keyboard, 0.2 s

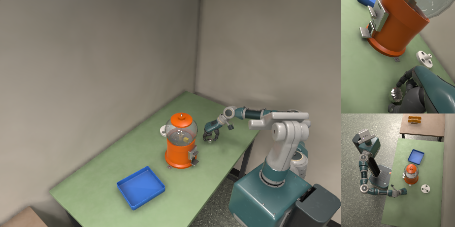R 233 1038 1076, 1 100 0, -100 1 -2, 26, tips 15 19 124, 16 76 126, 7 44 66, -10 42 57, -22 41 51. Base. Camera 1910, -1 61 79, 100 1 0

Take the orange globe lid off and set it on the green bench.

> z4 index 0 -1 0 middle 0 0 3 ring 0 0 2 little 0 0 2
